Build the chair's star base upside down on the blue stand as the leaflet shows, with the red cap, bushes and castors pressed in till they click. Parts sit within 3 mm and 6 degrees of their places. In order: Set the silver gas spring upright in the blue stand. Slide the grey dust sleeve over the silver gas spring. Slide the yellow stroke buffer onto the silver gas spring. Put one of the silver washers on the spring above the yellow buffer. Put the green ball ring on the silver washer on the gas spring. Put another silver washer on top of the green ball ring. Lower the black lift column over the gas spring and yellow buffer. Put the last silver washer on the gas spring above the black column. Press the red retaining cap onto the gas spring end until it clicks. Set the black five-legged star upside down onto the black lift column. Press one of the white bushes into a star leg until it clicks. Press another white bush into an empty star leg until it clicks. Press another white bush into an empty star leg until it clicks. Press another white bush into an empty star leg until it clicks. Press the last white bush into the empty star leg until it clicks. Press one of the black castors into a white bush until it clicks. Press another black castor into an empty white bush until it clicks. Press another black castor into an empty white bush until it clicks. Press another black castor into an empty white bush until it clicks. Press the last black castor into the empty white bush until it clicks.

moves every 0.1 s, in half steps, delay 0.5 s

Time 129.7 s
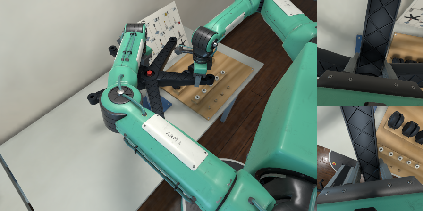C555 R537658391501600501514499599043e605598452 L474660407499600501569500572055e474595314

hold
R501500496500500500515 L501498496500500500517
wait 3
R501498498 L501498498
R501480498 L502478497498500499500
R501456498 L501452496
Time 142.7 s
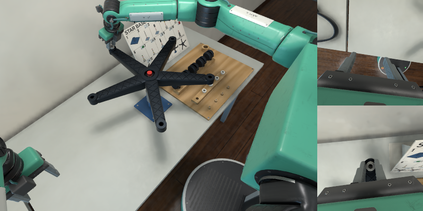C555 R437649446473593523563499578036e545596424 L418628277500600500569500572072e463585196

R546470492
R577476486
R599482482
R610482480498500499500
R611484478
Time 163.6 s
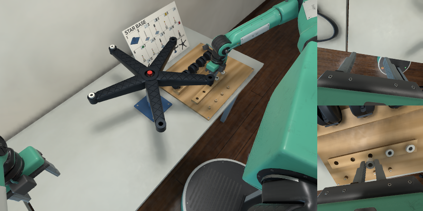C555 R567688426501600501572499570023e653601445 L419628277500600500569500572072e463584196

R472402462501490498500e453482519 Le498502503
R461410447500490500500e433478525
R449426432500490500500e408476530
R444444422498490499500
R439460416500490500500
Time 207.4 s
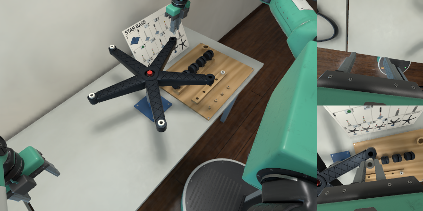C555 R516638457491599507572501570022e613592452 L418628277500600500569500572072e463584196

hold
R503502499
R503506499499500502500
R503512499
R503516499
R503520499
R503524499
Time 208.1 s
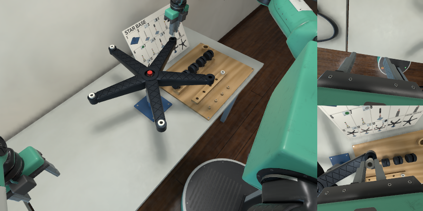C555 R515640457491599508572501569022e613592452 L418628277500600500569500572072e463584196

R503524499
R503526499497500501500
R503524502493500503500
R504524505493500503500
R506524506493500503500
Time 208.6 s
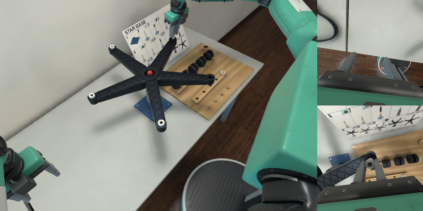C555 R515644457490599507572502569022e613594453 L419628277500600500569500572072e463584196

R504526505495500504500
R503534502495500504500e500508500
R502538497
R502532494
hold
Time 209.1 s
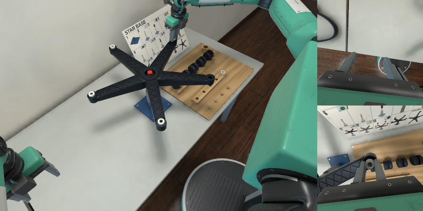C555 R516651458489599504572505569022e614596453 L419628277500600500569500572072e463584196

R499530494
hold
hold
R500534493
R500538493498498499500
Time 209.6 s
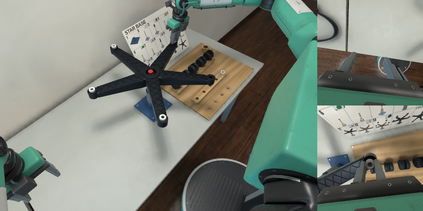C555 R516655459486599501572509569022e616597453 L419628276500600500569500572072e463584196

hold
hold
hold
R498542492
R498546492
hold
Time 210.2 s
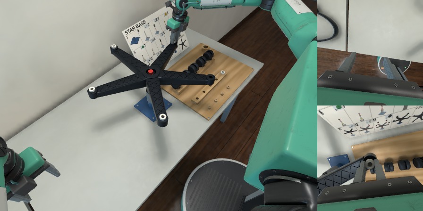C555 R516655460486599500572510569022e616597453 L419628276500600500569500572072e463584196

hold
hold
R499550490497498498500
R499554490
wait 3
R499536487501498496500
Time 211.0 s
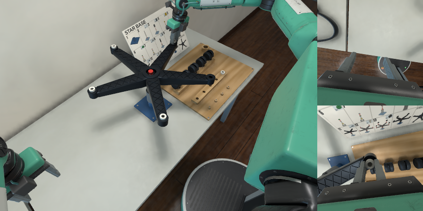C555 R516655460486599500572510569022e616598453 L419628276500600500569500572072e463584196

R497518486504498493500
R496500485507498493500
R497484483510500492500
R497472483511500495500
R499468487508500496514
R500476493
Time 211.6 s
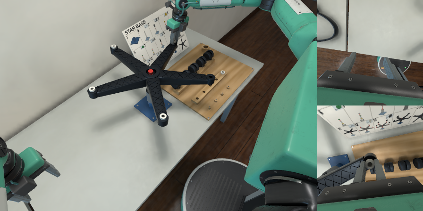C555 R516655460487599500572509569022e615598453 L419628277500600500569500572072e463584196

hold
R502500501500500500497
R502498501
R501484498
R501470498498500499507
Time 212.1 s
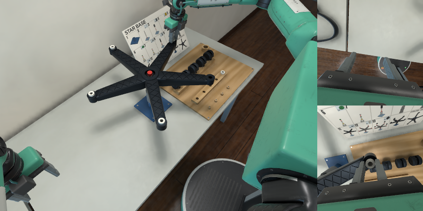C555 R515650457492599507572500570037e612595453 L418628276500600500569500573072e463584196

R500464500494500491500
R499466502487500484500
R499480502487500487500
R500496500493500493500
R503502499498500496500
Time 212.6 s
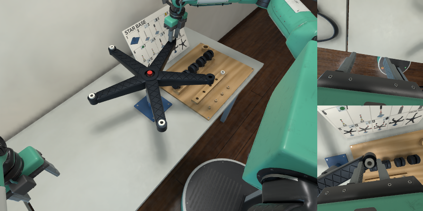C555 R515648457493599507572500570033e612594453 L418628277500600500569500572072e463584196

hold
R503500499
hold
hold
hold
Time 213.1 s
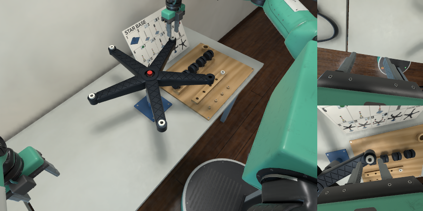C555 R514642458502600499572499570040e606592452 L418628277500600500569500572072e463584196

R500516500
R500530500501502503500e500508500
R500532500e503506499
R501522498
R501510498502500501500
R501502498
